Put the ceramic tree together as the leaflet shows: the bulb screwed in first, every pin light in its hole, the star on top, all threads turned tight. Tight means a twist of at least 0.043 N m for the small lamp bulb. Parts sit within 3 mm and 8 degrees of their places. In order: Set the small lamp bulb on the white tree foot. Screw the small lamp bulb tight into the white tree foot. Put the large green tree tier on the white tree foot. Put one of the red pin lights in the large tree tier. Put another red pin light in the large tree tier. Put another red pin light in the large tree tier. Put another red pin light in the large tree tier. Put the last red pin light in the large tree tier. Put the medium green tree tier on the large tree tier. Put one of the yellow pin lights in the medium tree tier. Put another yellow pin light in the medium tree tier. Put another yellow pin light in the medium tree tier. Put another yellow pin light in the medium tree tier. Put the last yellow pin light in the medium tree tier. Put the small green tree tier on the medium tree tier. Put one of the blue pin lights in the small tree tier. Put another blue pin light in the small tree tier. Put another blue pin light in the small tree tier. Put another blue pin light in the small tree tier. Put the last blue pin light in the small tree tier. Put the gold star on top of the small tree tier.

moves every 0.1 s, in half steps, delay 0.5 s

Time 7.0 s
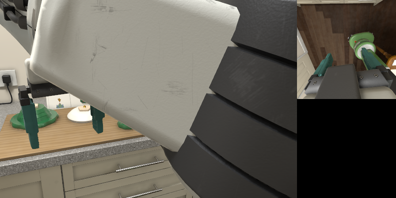C520 R461552341500600500585500552094e510512278

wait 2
Re500498500
Re500494500
R500502500e501494498
Re501494498
Re503490497
Re502486499
Re502486499
Re503488497
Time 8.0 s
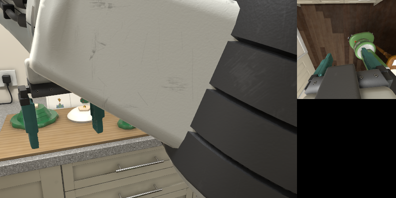C520 R461552341500600500585500552094e510511278

Re504484499
Re502486501
Re502486501
Re504484501
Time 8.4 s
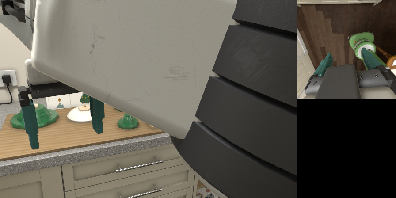C520 R461552341500600500585500552094e510509277

Re506484500
R500498500e504486501
Re502488501
hold
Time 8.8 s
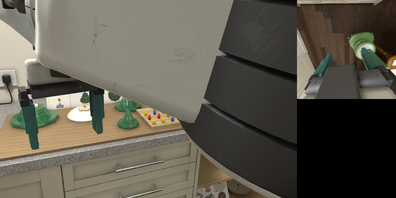C520 R461552341500600500585500552094e511506277

Re502494499
hold
hold
hold
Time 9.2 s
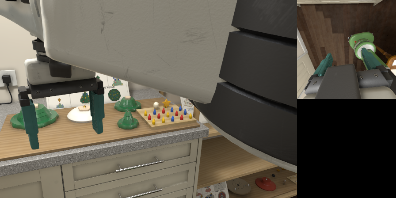C520 R461552341500600500585500552094e512503277

B501500500
B506503500
B514506500
B522509500
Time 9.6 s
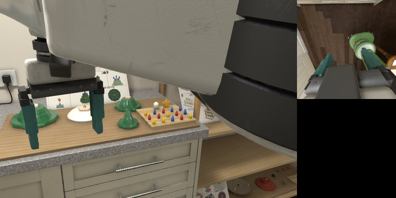C520 R461552341500600500585500552094e512502277

R501498502 B529512500
B534515500
B538517501
B541518501
B541518500
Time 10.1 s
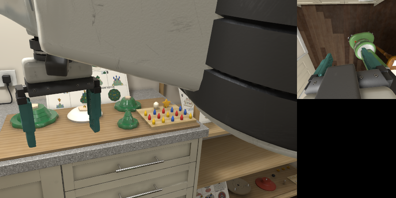C520 R459552342500600500585500552094e509502279

B539517500
B535515500
B529512500
B522509500
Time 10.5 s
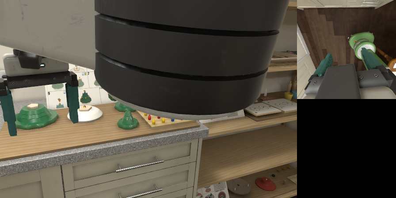C520 R445552352500600500585500552094e497502288

B513506500
hold
hold
hold
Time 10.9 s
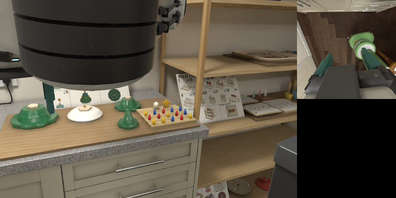C520 R430552363500600500585500552094e482502299

hold
hold
R492504521500496500460
R483510547500492500460
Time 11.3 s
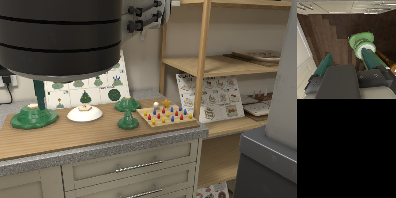C520 R425552367500600500585500552094e476502303

R477516576500488500460
R478518592500486500500
R481520604500484500500
R485522609500484500460e377512564
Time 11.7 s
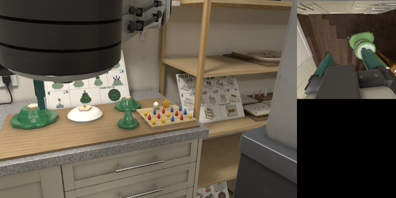C520 R425552367500600500585500552094e476502303

R492522611501484502463
R500522609501484502500
R506520609502482499500
R510520610502482499500
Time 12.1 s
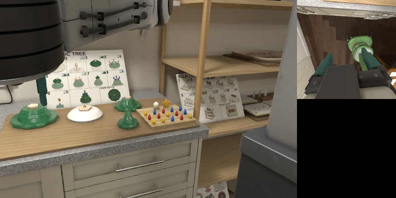C520 R421555381500600500581500559088e458504308

R517522610500484500500
R524522608500484500500
R530522606502484501500
R534520605502482501500e447520614
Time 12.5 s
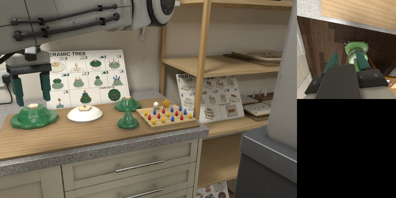C520 R419559401500600499574501567056e433508323

R540520603500482500500
R543522600500484500500
R549522598502484499500
R554520594502484499500
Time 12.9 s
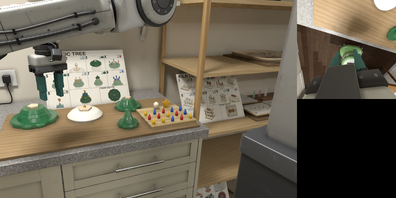C520 R422564427500600499564501577042e415514345

R558520593502484501500
R563522590501484502500e502520616
R568522586500482500500e510518614
R572522585502482499500
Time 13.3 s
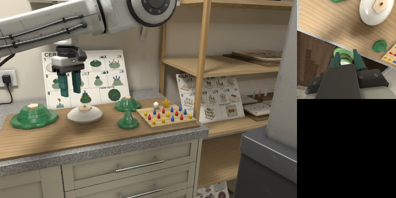C520 R429568446500600499555501583042e406519370

R575520582502484499500
R578520577502484499500
R580522572500484500500e538518599
R584522569500484500500e544514597
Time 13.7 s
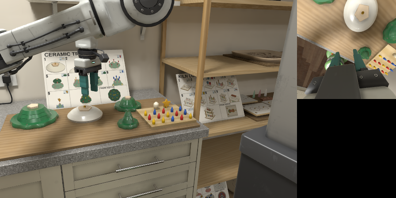C520 R442573468500600499544501590042e404525396

R587520568502484501500e551516593
R590520563502484501500e558518587
R593520558502484499500e562516581
R593520553502484499500e564514575
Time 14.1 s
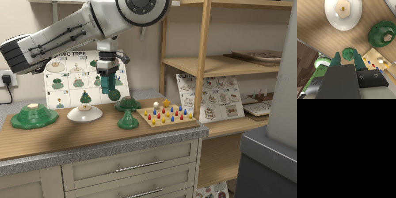C520 R457578485500600499532500595042e410530419

R589520546502484499500e561512565
R584520537502486499500e561512557
R577522533502486499500e558512547
R569526529500488500500e556512539
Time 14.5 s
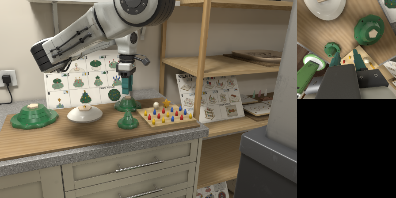C520 R476583500499600499520501598042e421533439

R550532520500492500500e543514525
R531536512502496499500e526516511
R512530505
R502518501
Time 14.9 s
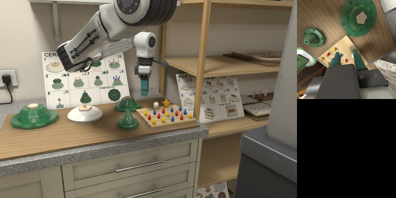C520 R495587509500600500509500600042e434536454

R500508500
hold
hold
hold
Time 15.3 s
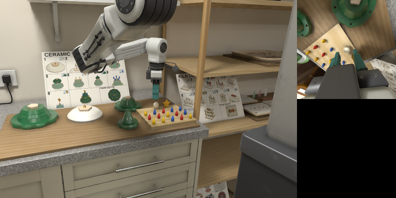C520 R506594514500600500502500600042e444539460

hold
R501514498
R503530497
R503536497
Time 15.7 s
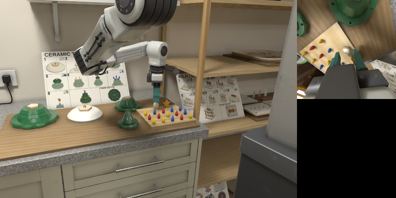C520 R506596514500600500503500600042e444540459

R500530500500500500497
R500520500
hold
R500500500500500500497
R500500500
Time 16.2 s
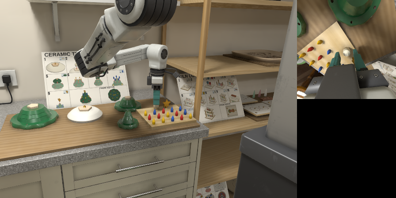C520 R506600514500600500503500600042e445541458

R500500500500500500497
hold
R500498500500500500497
hold
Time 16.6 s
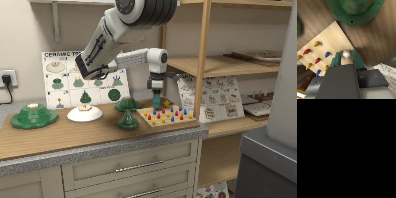C520 R506604514500600500502500600036e446544458

R500498500500500500497
hold
R499500498500500500497
hold
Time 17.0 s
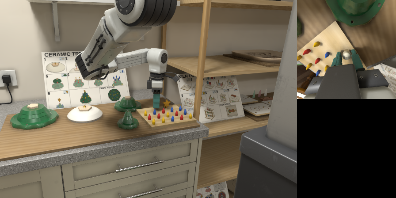C520 R506604514500600500502500600033e446544458

R500500500500500500497
hold
R500494500500500500497
R500482500
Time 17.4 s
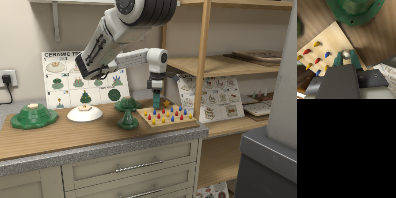C520 R506604514500600500502500600025e446544458

R489474497500496500500
R469476493500490500500e473488487
R440478489500484500500e456490472
R413478482500476500500e444494454
R396478479500472500500e438498441
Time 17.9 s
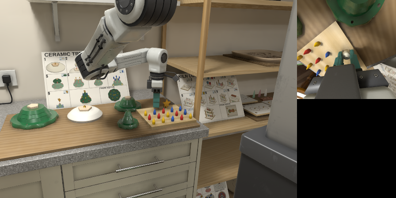C520 R506604514500600500502500600024e446544458

R389480477500470500500e439498437
R389482477500470500500e443496436
R387484478500470500500e449494434
R384486477498470501500e456494436
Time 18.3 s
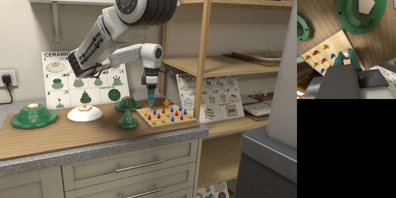C520 R497598512500600500494500600024e441541455

R384488477498470501500e460494437
R386488476500470500500e463492440
R386488476500470500500e467492441
R388490475500470500500e471490446
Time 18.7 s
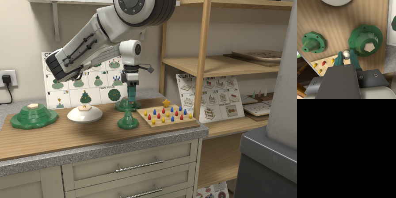C520 R474594508500600500472500596024e428541442

R392490476501472502500e475488451
R406492478501476502500e482490462
R430496484498482501500e488492474
R459502489498488501500
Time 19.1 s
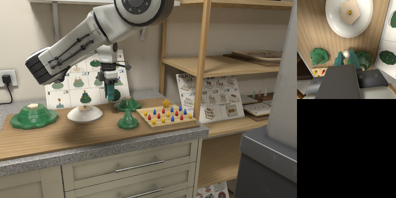C520 R450592503500600500452500588024e419540428

R484506496
R498504501500482500500
R500502500500454500500
R500500500501448502500
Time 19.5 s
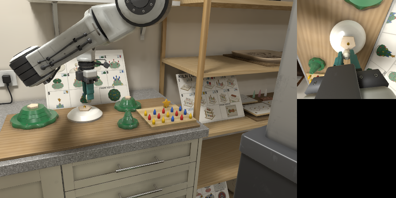C520 R429590498500600500436500577024e414538417

R502500499501470502500
hold
hold
R500510500
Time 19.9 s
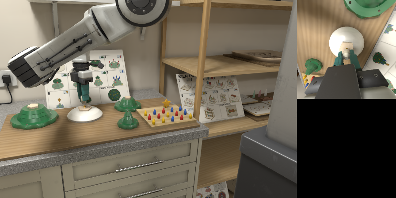C520 R425591497500600500427501568024e413538416

R500518500e501502498
R499520498
R499514498
R500514500
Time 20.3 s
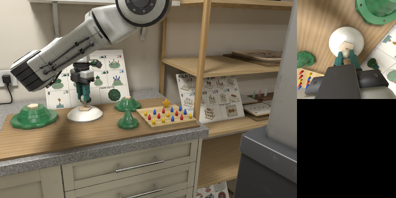C520 R425591497500600500415500553024e415541415

R500512500
hold
hold
R502508501
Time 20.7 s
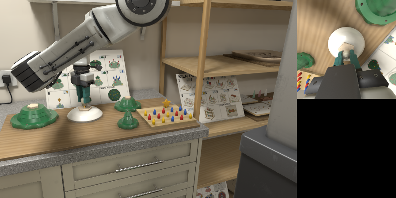C520 R425594497500600500415500553024e415541415

hold
R500506500500500500500
R500506500500524500500
R500506500500568500500e488482502
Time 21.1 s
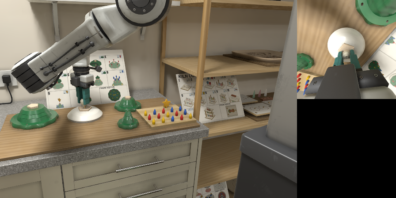C520 R425595497499600500415500553024e415542415

R500506500500602500500
R502504499500614500500e484470503
R502504499500614500500
R502504499500614500500e485468505
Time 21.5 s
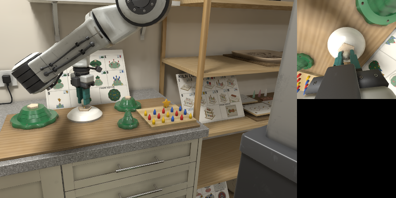C520 R425596497500600500416500554024e416542415

R502504499498614501500
R501504498498616501500
R501504498498616501500e489472505
R501504498498614501500
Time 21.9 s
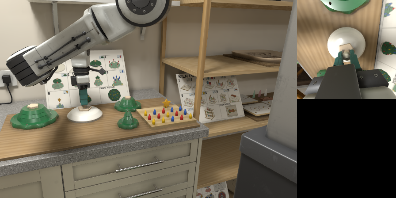C520 R425596497500600500462500592024e413537415

R501504496498614501500
R501504496498614501500e492474507
R501504496498614501500
R501504496498614501500
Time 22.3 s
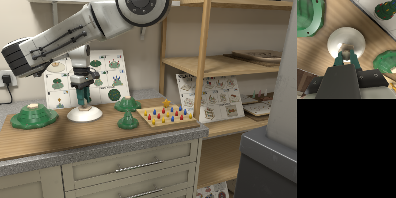C520 R425596498500600501551499586024e410531416

R501504496498614501500e494478506
R498504494498614501500
R498504494499614502500
R498504494499614502500e495478506
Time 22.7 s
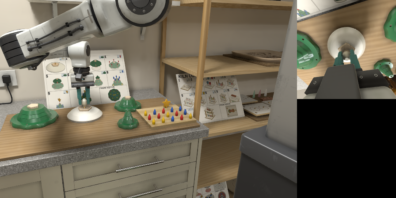C520 R425596498500600501598500521024e408526417

R499502496498614501500
R497502497498614501500
R497502497501614502500e497484505
R497502497501614502500
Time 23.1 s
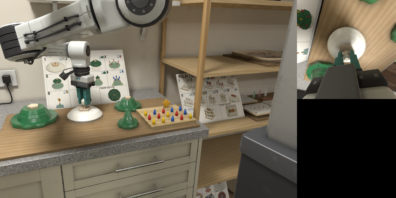C520 R425596498501600501582500443024e407521418

R497502497499614502500
R498502499499614502500e498484507
R498502499500614500500
R498502499500616500500e498484507
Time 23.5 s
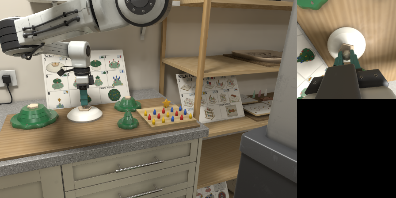C520 R426596497501600500514500401024e406518419

R498502499501590502500
R498502499501546502500
hold
hold
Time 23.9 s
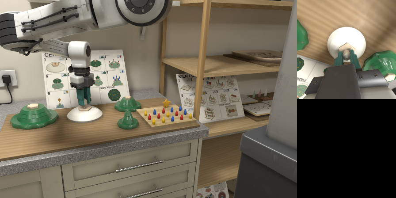C520 R426596497500600500445500416024e405515420

hold
R498502501498500501511
hold
hold
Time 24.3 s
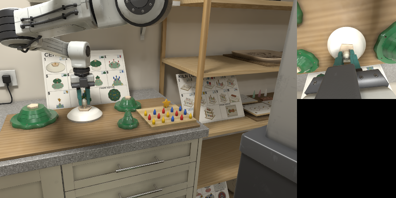C520 R425596497501600501407501463024e405512421

R498502501501500502500
hold
hold
R500498500500476500500
R500498500500432500500
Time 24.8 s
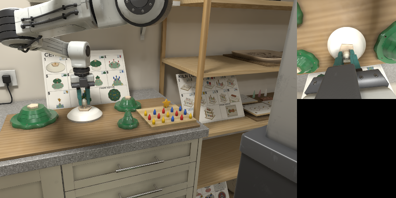C520 R425596497501600500407501463024e405512421

R499498498500400500500e501508496
R502500499500390500500
R502500499500390500500
R500500500500388500500e501512498
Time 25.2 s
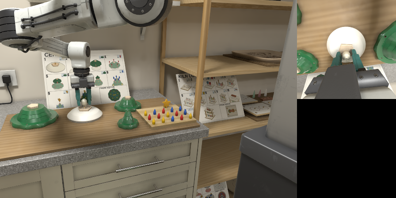C520 R425597497500600500407500463035e405513421

R500498500500388500500
R500498500500388500500
R502498499500388500500e503514497
R500498500500388500500
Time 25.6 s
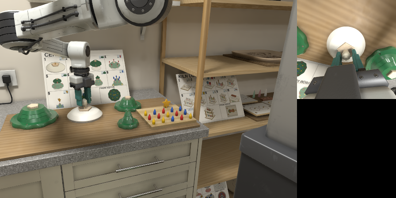C520 R425597497500600500445500416035e405514420

R500500500500388500500
R499500498498388501500e505518494
R500498500500388500500
R500498500500388500500e505518496
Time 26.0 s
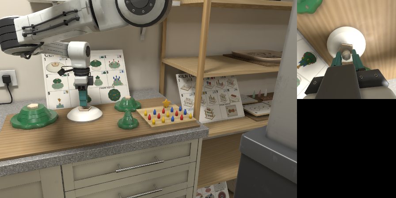C520 R425597497500600500523500403035e406518419

R500498500500388500500
R500498500500388500500e505516496
R502500499500388500500
R502498499500388500500
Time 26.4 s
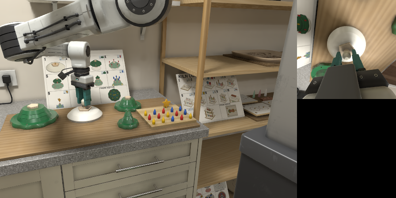C520 R425597497500600500581500442035e407521418

R502500499500390500500e508522498
R500498500500390500500
R500498500500388500500
R500498500500388500500e511526495
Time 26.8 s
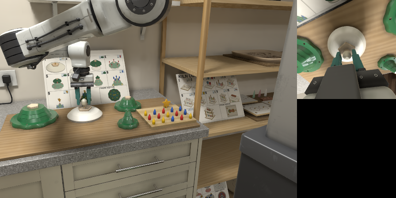C520 R425596497500600500596500529035e408525417

R500500500500388500500
R500500500500388500500e511526497
R500498500500388500500
R500498500500388500500e515528495
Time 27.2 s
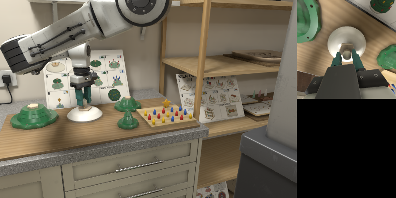C520 R425596497500600500545500589035e410530416

R502500499500410500497
R500500500500446500500
R500500500500476500500
hold
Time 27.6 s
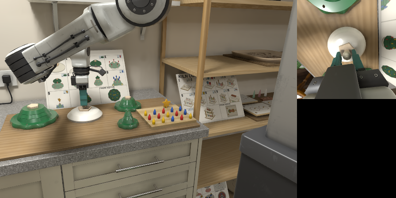C520 R425596497500600500466500594035e412536416

R502498499500500500497
R502498499500500500497
R500500500500500500497
R500500500500500500497
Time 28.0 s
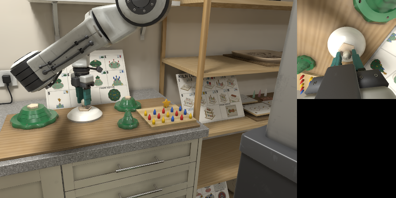C520 R425596497501600500417501556035e415541415

R500500500500500500497
R499498498500500500497
R500498500500500500497
hold
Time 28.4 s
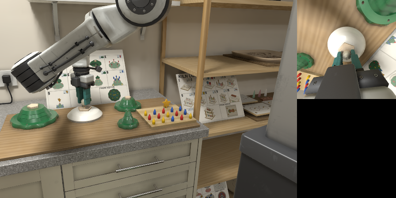C520 R425596497501600500415500553029e415541415

R500498500501500502497
hold
hold
R500500500500546500500e490482501
R500500500500592500500
